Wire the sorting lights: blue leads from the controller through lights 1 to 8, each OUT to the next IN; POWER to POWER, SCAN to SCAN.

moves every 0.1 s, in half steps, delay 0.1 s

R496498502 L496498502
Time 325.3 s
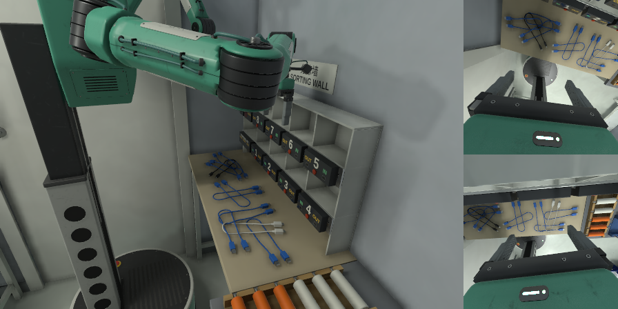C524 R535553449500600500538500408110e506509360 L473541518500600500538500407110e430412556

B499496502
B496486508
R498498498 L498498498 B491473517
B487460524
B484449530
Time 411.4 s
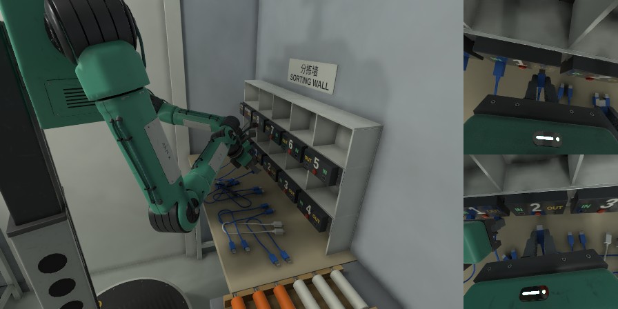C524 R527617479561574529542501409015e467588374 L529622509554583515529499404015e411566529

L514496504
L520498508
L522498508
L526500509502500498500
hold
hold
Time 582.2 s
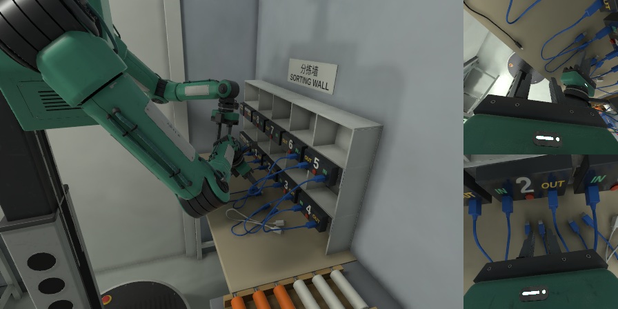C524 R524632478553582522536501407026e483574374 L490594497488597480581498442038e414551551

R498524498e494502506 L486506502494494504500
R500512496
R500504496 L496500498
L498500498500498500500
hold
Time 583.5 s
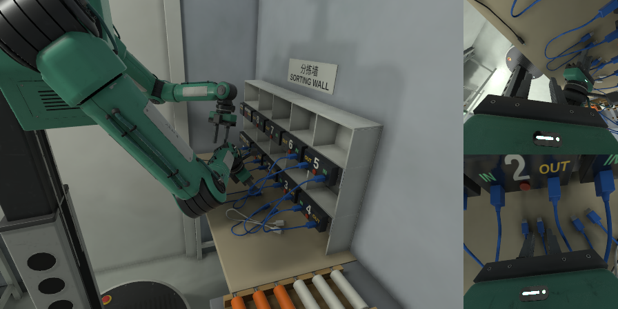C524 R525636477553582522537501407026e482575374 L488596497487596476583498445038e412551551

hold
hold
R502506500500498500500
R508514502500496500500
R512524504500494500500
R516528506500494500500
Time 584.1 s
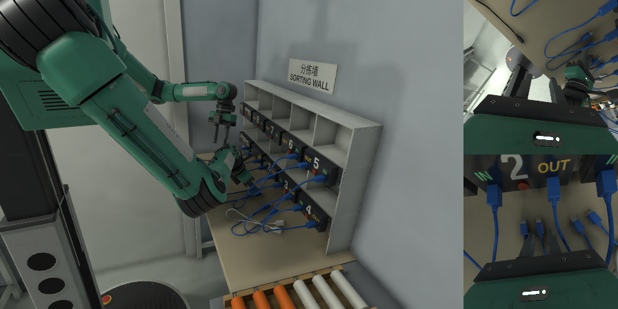C524 R526638478553582523538501408026e482574375 L488595497487596476583498445038e412551551

R516526506
R514520506
R512516506
R510512502
R506506500
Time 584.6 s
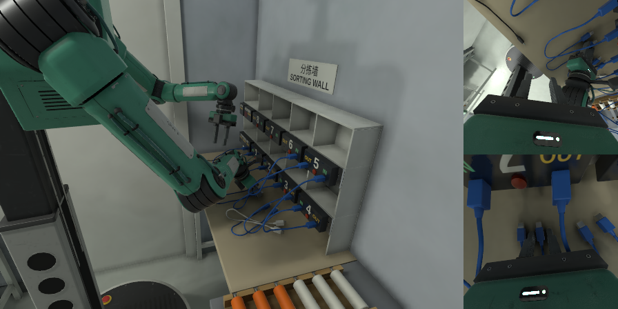C524 R530645480552582524540501408026e482574379 L488595497487596476583498445038e412551551

R504506500500500498474 L500500498
hold
R504506498
hold
R504506498500500500500
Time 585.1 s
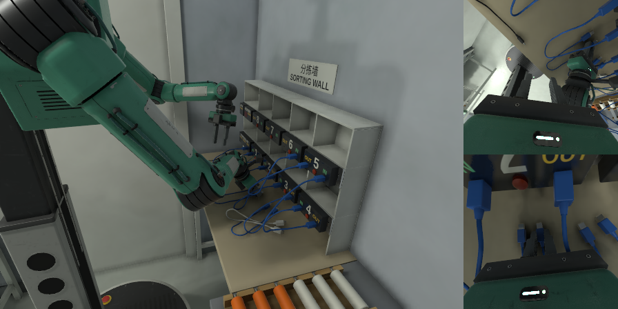C524 R530645480553581524541501409015e482574379 L488595497487596476583498445038e412551551

L500498498
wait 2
R502506496 Le502516488
L500498496e497540468
Le493558450
Le493560442
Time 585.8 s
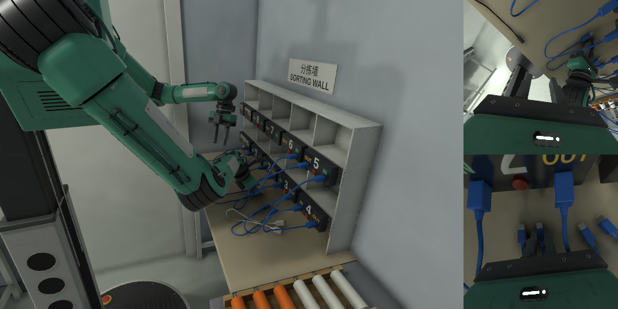C524 R530645480553581524541501409015e482574379 L488595497487596476583498445038e411558545

L500498498502502500500e497560438
Le499558434
L500500496e501554430
Le501538446
hold
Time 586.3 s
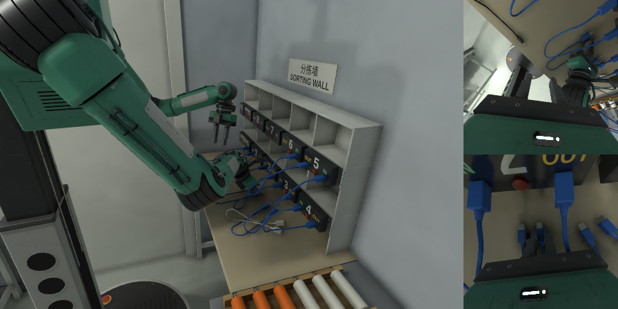C524 R530645480553581524541501409015e482574379 L488595497487596476583498444038e410572529

hold
R488504496 L496502500496498502500
R472500497 L494506500494494504500e496494512
R448494499e490508492 L492510498490490506500e494488520
R436484501 L492514498486488508500e495484524
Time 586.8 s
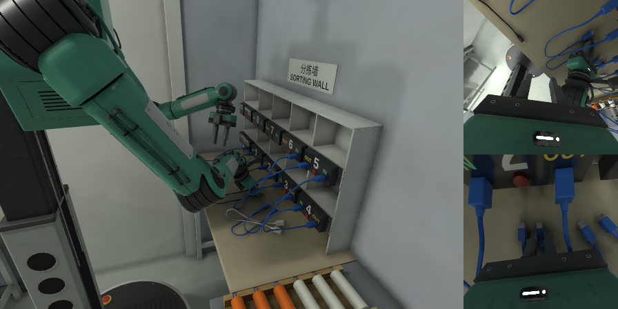C524 R527645480553581524540501409015e480575378 L488597497485595474585498447038e409572531

R442460501 L492516496484488510500e494484522
R460434499 L494516496484488508500e496484522
R480408498 L496514494484488508500e494484522
R492394498 L498512496484488508500e495482524
R496388500500494498500 L498510496484488506500e495482524
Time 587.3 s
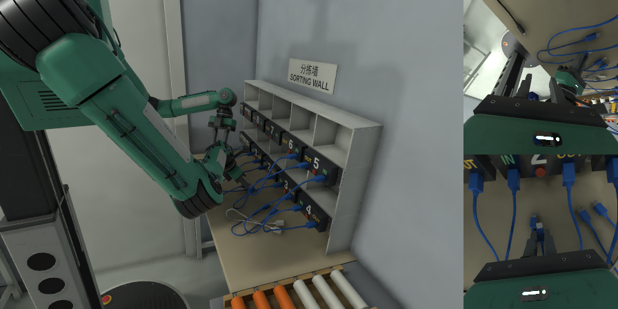C524 R516629481553581524541501409015e482575374 L486601497481589458590499456038e406567537

R492388500502488496500 L496512496484486506500e492484522
R484394500504478492500 L496510496482486506500e492486518
R478404498506470488500 L496508496482488506500e492494508
R474410499510464486500 L498506496482488506500
R474412499510464488500 L498506494484486506500
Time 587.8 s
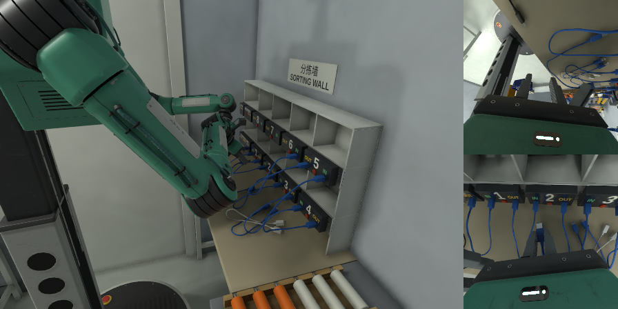C524 R513602481553577536556500417015e490570367 L486604497481580443594499467038e404565540

R474410501510464488500 L498506496484486504500
R472408501512464490500e539468469 L498506496482486504500
R468408501512464490500e539466469 L498504498482484504500
R470406501512464490500e539464471 L498502496482484504500
R470408501514464492500e537462473 L498500496484482502500
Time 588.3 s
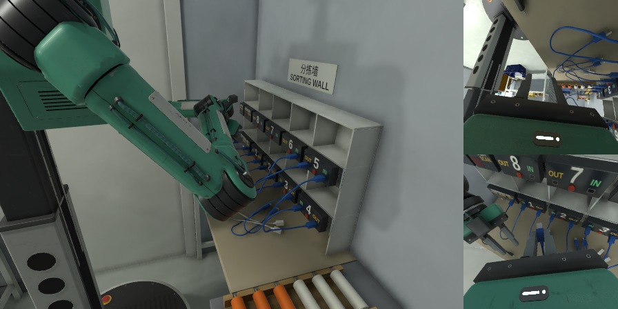C524 R505578481545567560580500440015e500562359 L486605496486569429598499480038e400568538

R468408503514464494500e537460473 L496496496486478500500
R470410501514464494500e537456475 L494492498490476500500
R470412501514464494500e537454475 L492488500492476500500
R472412501516464496500e537450475 L490486500494474500500
R474412501516464498500 L490486498494474500500
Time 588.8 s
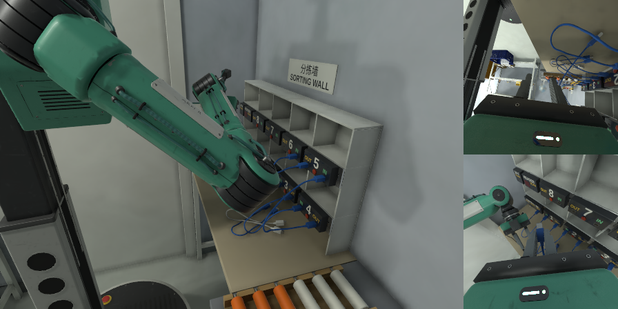C524 R498555482526556579595500469015e509551352 L485604497501561421600499501038e390570537

R472414501516464498500 L490486498494474500500
R472412501516464498500 L492486498496474500500
R474406501514464498500 L492486496496474500500
R476400501512468500500 L494490490496478500500
R484396498508480500500 L500496480498486500500
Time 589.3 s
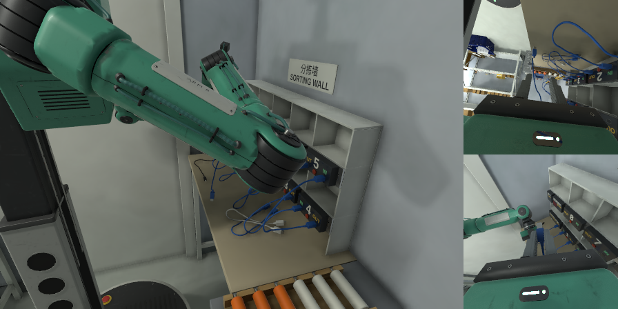C524 R491532483499544590600499501015e519535349 L483601496520557420597500524038e378571535

R494400498 L505500470500492498500
R498426498502498500500 L509504464
R498452498e514468508 L509504462500500500500
R498474498 L511502460
R498486498 L511502458
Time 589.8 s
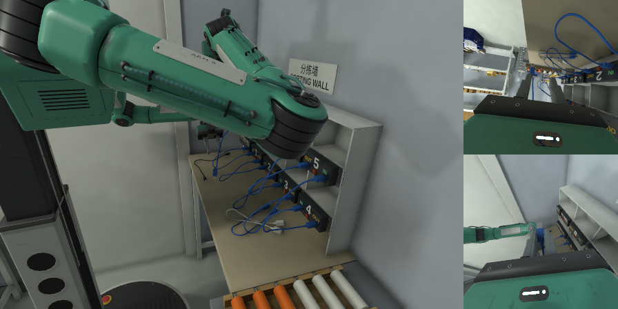C524 R490512483494541591600499507015e523524352 L485602489524557421596500529038e379574532

R498494498 L511502458
L509504458
L509504458
L509502458
L509502466
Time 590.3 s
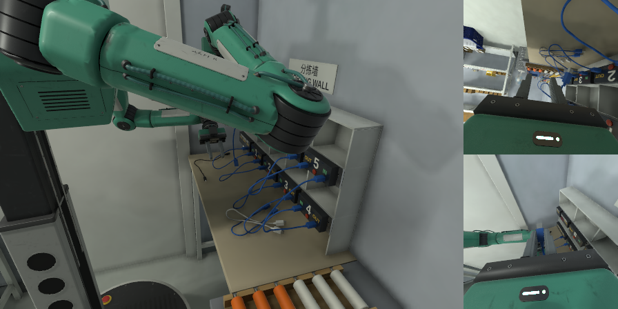C524 R490512483494541591600499507015e524524352 L488603478524557421596500529038e382577527

L507500474
L504500482
R498498498
L498498496
hold
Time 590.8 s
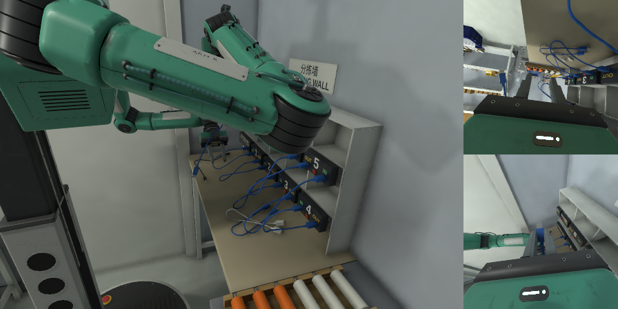C524 R490512483494541591600500507015e524524352 L489603473524557421596500529038e384578525

hold
hold
hold
hold
L498500500
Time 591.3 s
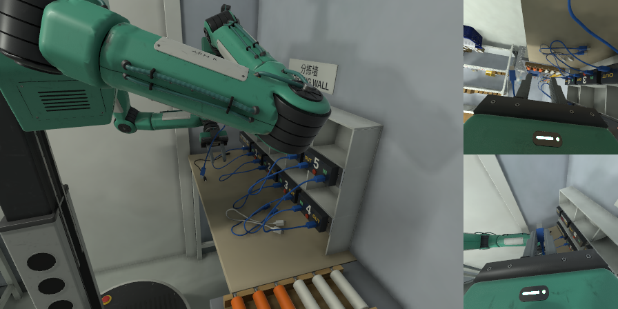C524 R490512483494541591600499507015e524524352 L489603473524557421596500529038e383578525

hold
L498498500
hold
hold
hold
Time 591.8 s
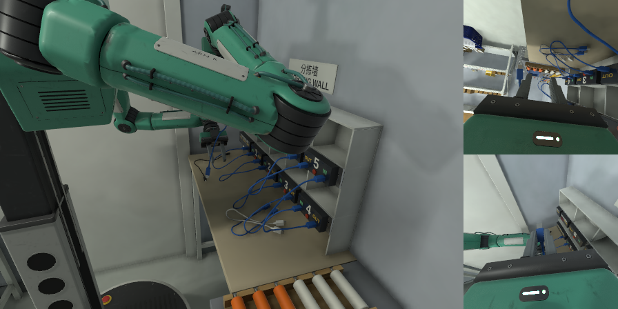C524 R490512483494541591600499507015e524524352 L489603473524557421596500529038e383578525

hold
hold
hold
hold
hold
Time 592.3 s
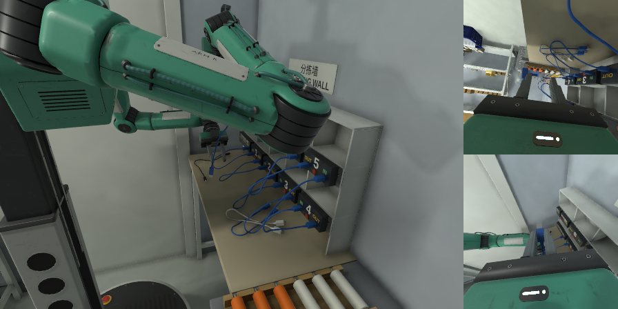C524 R490512483494541591600499507015e524524352 L489603473524557421596500529038e383578525

hold
hold
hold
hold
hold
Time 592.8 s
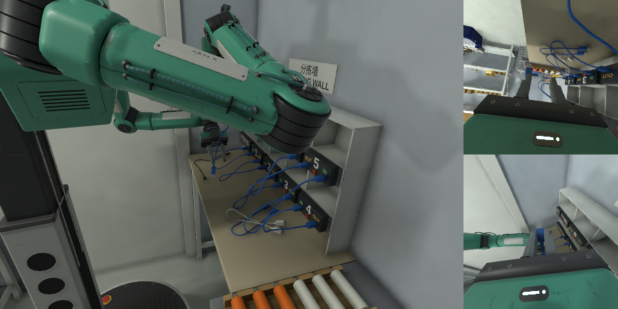C524 R490512483494541591600499507015e524524352 L489603473524557421596500529038e383578525

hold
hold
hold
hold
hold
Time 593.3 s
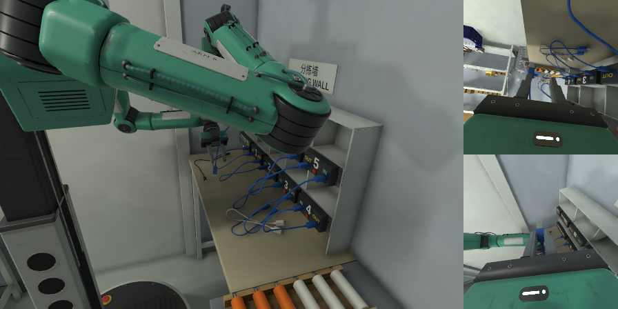C524 R490512483494541591600499507015e524524352 L489603473524557421596500529038e383578525

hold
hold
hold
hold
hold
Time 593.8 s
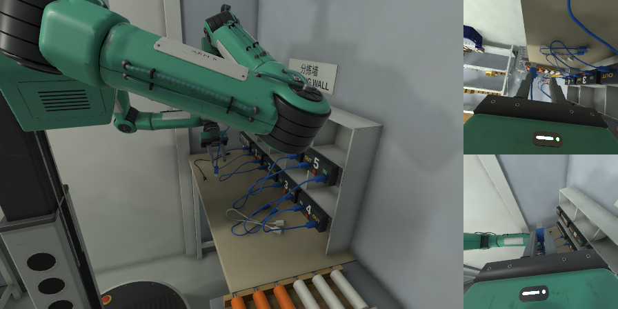C524 R490512483494541591600499507015e524524352 L489603473524557421596500529038e383578525

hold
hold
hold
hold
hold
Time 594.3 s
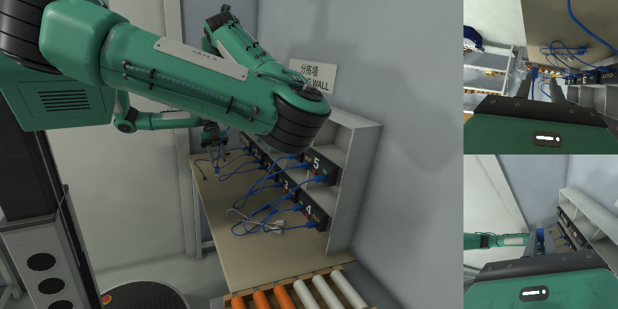C524 R490512483494541591600499507015e524524352 L489603473524557421596500529038e383578525

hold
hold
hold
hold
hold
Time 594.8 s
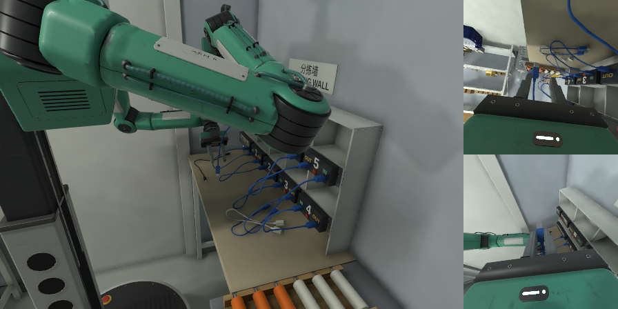C524 R490512483494541591600499507015e524524352 L489603473524557421596500529038e383578525

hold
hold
L498500496500504500500
L498502492498510502500
L498504486498518502500
L496506482498524504500
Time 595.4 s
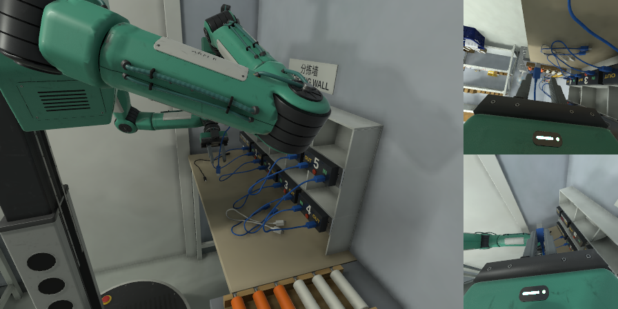C524 R490512483494541591600499507015e524524352 L489604472520556420597501524038e387578526

L496506480498528504500
L496506480498528504500
L495508474498522504500
L495510470500512502500
L497510470500504500500
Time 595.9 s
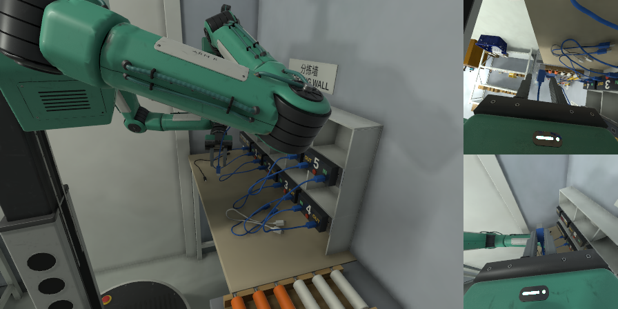C524 R490512483494541591600500507015e524524352 L488606467500555416600504502038e396578524

L497510474
L498506486
hold
L500498498
L500498498500500500462
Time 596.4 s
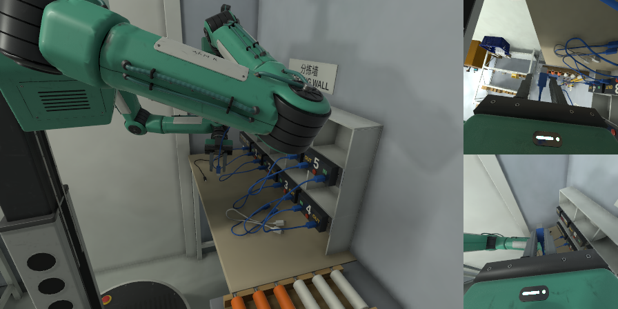C524 R490512483494541591600499507015e524524352 L488608463499555416600504502038e396579523

hold
hold
hold
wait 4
R502508494498504500500 L496496500504504500500
R508522488496510500500 L494492502510508500500
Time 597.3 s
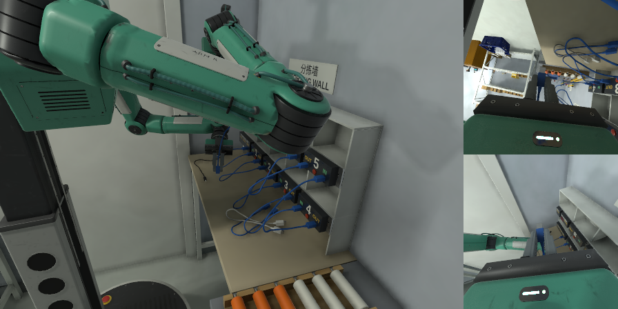C524 R490512483495542591600500506015e523524352 L488608463498556417600504501015e397579523

R518544478494518500500 L494486506516512498500
R525562469490526500500 L492482508522518498500
R531576465488530500500 L490478510528524497500
R533580465488534502500 L488476510530526495500
R533582465488534502500 L490476510530526493500
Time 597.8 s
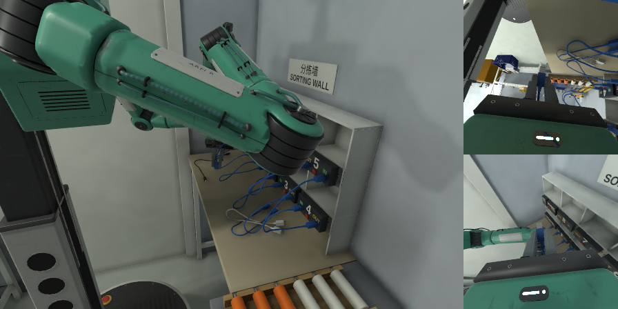C524 R497529476514549586599500483015e519534346 L486604465487572432599503484015e404574528

R533580465486534502500 L490476510528526493500
R533578465486534504500 L490478510528526491500
R533574465488534504500e480532486 L492480510528524489500
R535570467488534504500 L494480508528524489500
R535566469488532504500 L496482508528526487500e540468521
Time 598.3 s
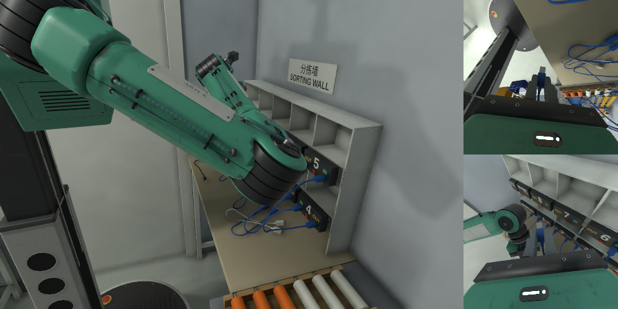C524 R507549467537559572589500454015e513544342 L485598468481588456593502463015e413569533

R535560473488532506500 L498484506528526485500e543458529
R535554475490534508500 L500488506526524485500e538464521
R534548477490534508500 L502490504524524485500
R534544477490534508500 L504492502524524483500e536472513
R536540479490534508500 L506492502526526481500e538462519
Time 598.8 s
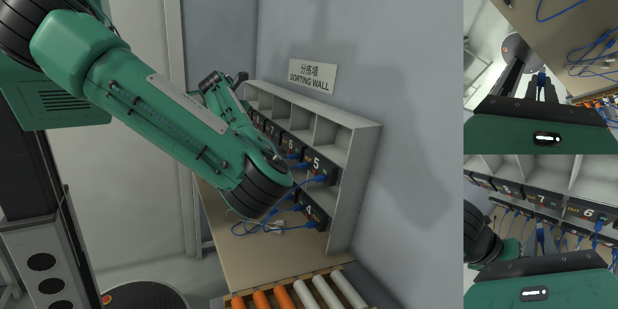C524 R517564461551569552571501430015e509550344 L485596469487597482582500443015e423560538

R538538481492534508500 L510494504524524481500e534466513
R538536481492534510500 L516492506522524480500
R534536483492534510500 L520492506522526478500
R534534487494534510500 L526492507520526478500
R534532489494532510500 L532494509518526478500
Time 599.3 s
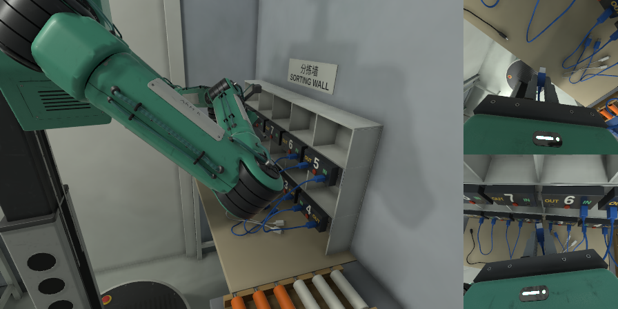C524 R527574457557577530546501411015e506554350 L490594471504600503567499426015e430554540

R536528493496530510500 L536494513517526476500
R536524495496526508500 L538492515515526476500
R536518499498518506500 L542490517514526478500
R534510505500510504500 L544488515512524480500
R526504505e508490510 L534490511508518484500
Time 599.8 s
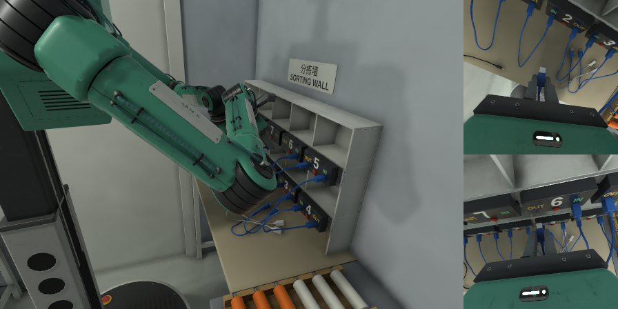C524 R537581456555581517528501404015e505556356 L501593475526596513548498412015e432549543

R516502504 L520494506506510490500
L510496502502506494500
R500498498 L504498500
hold
R500498498
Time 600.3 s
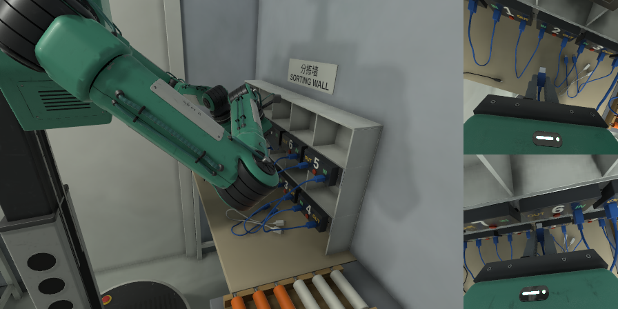C524 R539581457555581517528501404015e506555356 L505592476532594513543498410015e432548544

hold
hold
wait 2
R496498500
hold
hold
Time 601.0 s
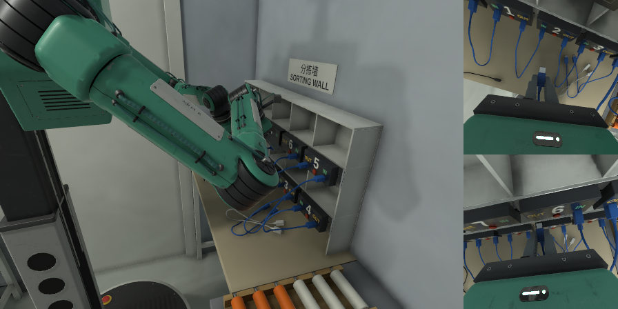C524 R539581457555581517528501404015e506555356 L505592476532594513543498410015e432548544

hold
R504500502
R510500506498498498500
R514498508
R516498506
R516498504
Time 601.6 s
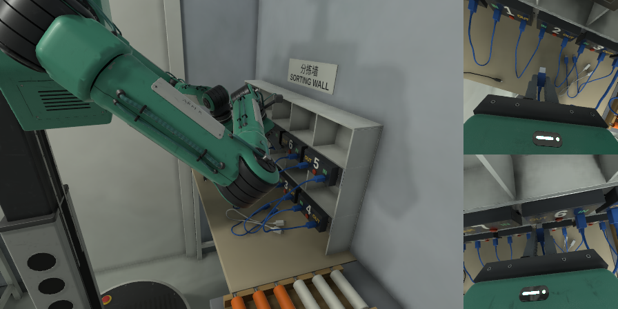C524 R542581459556581517529500404015e507554358 L505592476532594513543498410015e432548544

R516496504
R518496504
hold
hold
R508498500
